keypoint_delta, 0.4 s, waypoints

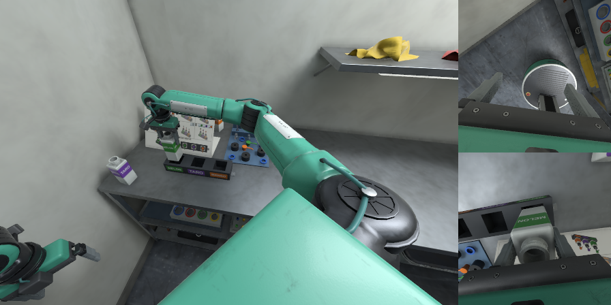R -269 455 540, 0 100 1, -98 0 18, 58. L -421 513 64, 0 100 0, 77 0 64, 110. Base. Head -40 44. Camera 632, 0 70 72, 100 0 0

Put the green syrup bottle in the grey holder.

R500515499499500501508501500 L500500500 B500500500
